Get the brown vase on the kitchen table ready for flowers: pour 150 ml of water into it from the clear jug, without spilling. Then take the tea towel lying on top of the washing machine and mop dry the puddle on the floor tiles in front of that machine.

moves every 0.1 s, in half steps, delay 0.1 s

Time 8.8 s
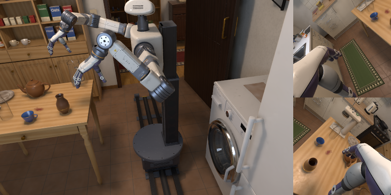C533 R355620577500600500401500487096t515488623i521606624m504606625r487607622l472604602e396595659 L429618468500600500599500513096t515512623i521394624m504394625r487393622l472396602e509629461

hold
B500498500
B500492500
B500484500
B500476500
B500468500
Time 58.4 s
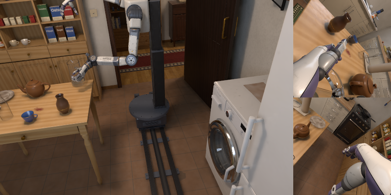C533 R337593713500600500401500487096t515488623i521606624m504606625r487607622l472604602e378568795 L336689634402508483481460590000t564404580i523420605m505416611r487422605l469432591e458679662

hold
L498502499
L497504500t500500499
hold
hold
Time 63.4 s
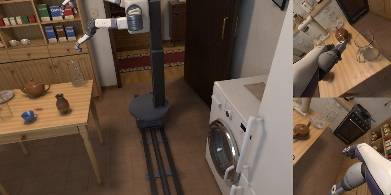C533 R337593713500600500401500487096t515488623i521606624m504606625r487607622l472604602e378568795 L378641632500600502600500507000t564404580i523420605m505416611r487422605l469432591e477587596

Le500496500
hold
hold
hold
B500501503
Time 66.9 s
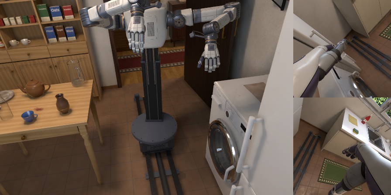C533 R495593502500600500496500400096t515488623i521606624m504606625r487607622l472604602e421568557 L583641529500600500509500600000t564404580i523420605m505416611r487422605l469432591e634586621

B518503548
B516502542
B513502536
B511501529
B508500523
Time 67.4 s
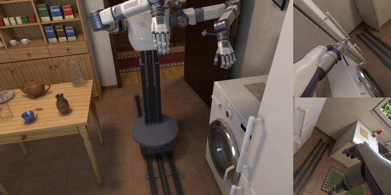C533 R517593496500600500510500401096t515488623i521606624m504606625r487607622l472604602e435568541 L600641535500600500495500600000t564404580i523420605m505416611r487422605l469432591e638586632

B506500516
B503500510
hold
hold
hold
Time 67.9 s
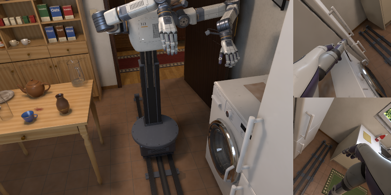C533 R524593495500600500515500401096t515488623i521606624m504606625r487607622l472604602e441568535 L605641538500600500491500600000t564404580i523420605m505416611r487422605l469432591e638586637

hold
hold
Li500499501
Lt509512508i499496509m500498502r500499501
Lt511541526i499488517m500493507r500495507l500497504
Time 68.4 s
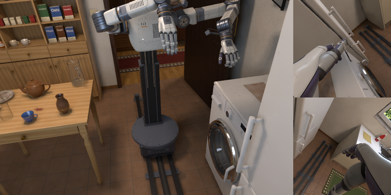C533 R524593495500600500515500401096t515488623i521606624m504606625r487607622l472604602e441568535 L604641538500600500491500600000t565405580i523419606m505416611r487422605l469432591e638586637

Lt491572541i498480518m499487511r500485513l502487512
Lt451589535i499479509m499481511r500481513l503473513
Lt444568519i499490502r500478508l503469506
Lt462537503i499497499l502480499
Lt486517497l501494499
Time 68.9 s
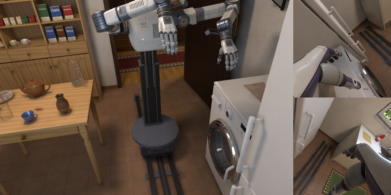C533 R524593495500600500515500401096t515488623i521606624m504606625r487607622l472604602e441568535 L604641538500600500491500600092t527502626i521395624m504395625r487396621l471400604e638586637

Lt492507498m500499500
Ll501500500
Ll500498499
L508504499t499489501i500515501m500511500r500512500l500505503
L527514497500498500500t500485501m500512500r500513500l500507504
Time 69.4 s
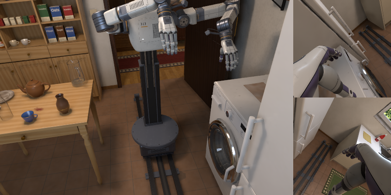C533 R524593495500600500515500401096t515488623i521606624m504606625r487607622l472604602e441568535 L605641538500600500491500600096t515512623i521394624m504394625r487393621l472397603e638586637

L551526494i500508501m500512500r500513500e504592515
L573538493500496500500t500496500i500503500l500504502e499626519
L586548493500496500500t500498500i500503500m500501500l500504502e493612517
L595552494500494500500t499500500i500502500m500502500
L595552491500494500500
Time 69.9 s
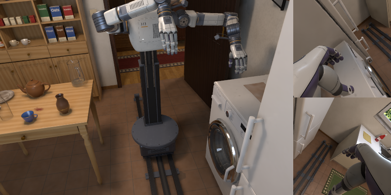C533 R524593495500600500515500401096t515488623i521606624m504606625r487607622l472604602e441568535 L621650537500600500488500599074t516497624i521410625m504407625r487408621l472406608e638607641

L595550491501494498500
L595550491501494498500
L595550491
L596550490498494499500
L597550491498494499500
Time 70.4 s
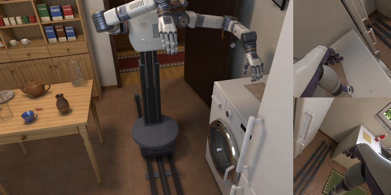C533 R524593495500600500515500401096t515488623i521606624m504606625r487607622l472604602e441568535 L645662535499600500484499599073t515497624i521409626m504409625r487408621l472408608e637613641

L595550491498494499500
L590552491500494500500
L585554492
L575558492500496497500
L562562493500498497500
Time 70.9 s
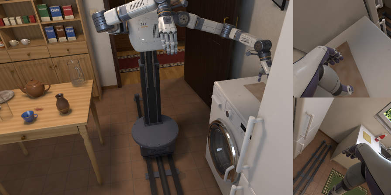C533 R524593495500600500515500401096t515488623i521606624m504606625r487607622l472604602e441568535 L668676533499600500479500598073t515497624i521409626m504409625r487408621l472408608e635624634

L550562496
L541558497
L537558497
L532554496
L527548497
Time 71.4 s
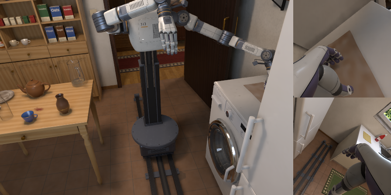C533 R524593496500600500515500401096t515488623i521606624m504606625r487607622l472604602e441568535 L679691532499600500479500598073t515497624i521409626m504409625r487408621l472408608e630633623

L518534498
hold
hold
L500498500
hold
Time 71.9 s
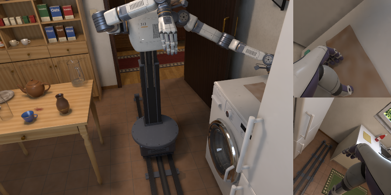C533 R524593496500600500515500401096t515488623i521606624m504606625r487607622l472604602e441568535 L682696531500600500479500598073t515497624i521409626m504409625r487408621l472408608e628636617

hold
L501504498
L500508500
L500512500
L500512500
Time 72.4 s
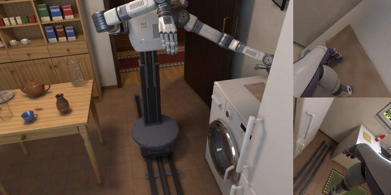C533 R524593495500600500515500401096t515488623i521606624m504606625r487607622l472604602e441568535 L682697531500600500479500598073t515497624i521409626m504409625r487408621l472408608e628636617

L500512500
L502510501
L500510500
L500510500
L500512500
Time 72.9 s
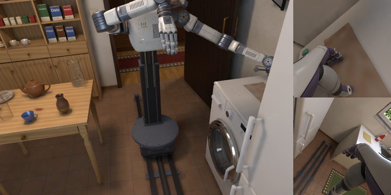C533 R524593495500600500515500401096t515488623i521606624m504606625r487607622l472604602e441568535 L682700531500600500479500598073t515497624i521409626m504409625r487408621l472408608e627637616

L500512500
L500514500
L500500500
Lt501499500i501500500
hold
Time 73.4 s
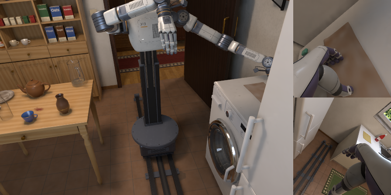C533 R523593496500600500515500401096t515488623i521606624m504606625r487607622l472604602e441568535 L683701531500600500478500598073t514498624i521409626m504409625r487408621l472408608e627638615

hold
hold
hold
L500502500
L500504500
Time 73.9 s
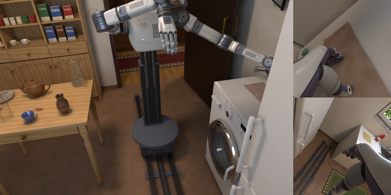C533 R523593496500600500515500401096t515488623i521606624m504606625r487607622l472604602e441568535 L682701531500600500478500598073t515497624i521409626m504409625r487408621l472408608e627638615

L500508500
Lm500500501
L499508502i499500500
hold
hold
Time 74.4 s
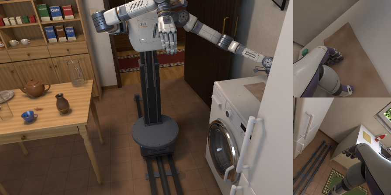C533 R523593496500600500515500401096t515488623i521606624m504606625r487607622l472604602e441568535 L682701531500600499478501598073t515497624i521409626m504409625r487408621l472408608e627638615

L500510500t500494500i500504500m500505500r500506500l501507501
hold
Lt500494500i500504500m500505500r500505500l500506501
Lt500494500i500504500m500505500r500505500l500505500
Lt500494500i500504500m500505500r500505500l500505500
